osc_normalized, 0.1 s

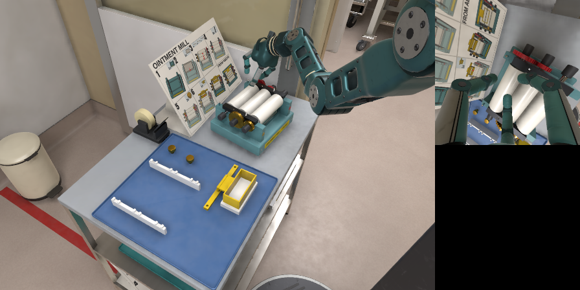R 687 -82 189, 35 13 -93, -84 -39 -38, 43, tips 0 -30 153, 26 15 153, -26 15 153. Base. Camera -151 412 825, 64 -27 -72, -39 -92 0

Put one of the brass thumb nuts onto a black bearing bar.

[-0.027, 0.140, 0.001, -0.018, -0.012, 0.021, 0.40, 0.000, 0.000, 0.000, 0.000, 0.000, 0.000, 0.000, 0.000, 0.000, 0.000, 0.000, 0.000]
